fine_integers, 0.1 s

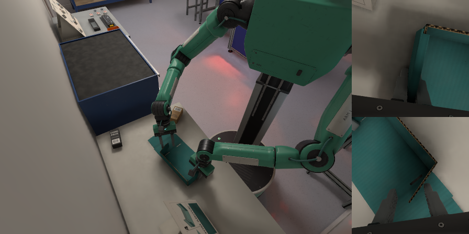R 473 -323 53, 26 34 -90, 71 -70 -6, 46. L 515 -114 16, 13 -3 -99, -25 -97 0, 9. Camera 898 31 927, -53 -37 -76, -56 83 -1
47315,-32282,5286,-26478,-10956,-5559,4578,51518,-11363,1649,30957,-3878,2059,907

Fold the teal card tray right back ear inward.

47270,-29926,5278,-27389,-8666,-5670,4546,51564,-11392,1550,30986,-3682,2057,0
